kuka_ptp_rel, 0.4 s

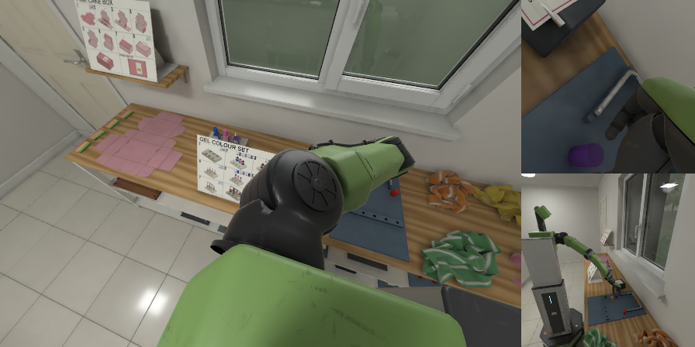R joints -64 45 41 3 114, -241 -661 814, -30 9 -95, 13 -98 -14, 24, tips 15 19 124, 15 74 125, 7 43 74, -10 40 66. Torso joints 822. Base. Head -72 56. Camera 72 -68 1565, 17 -53 -83, -95 -31 0

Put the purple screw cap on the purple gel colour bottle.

PTP_REL {A1 7.54, A2 -2.81, A3 -6.07, A4 -2.62, A5 -6.12}
GRIP(24.6)
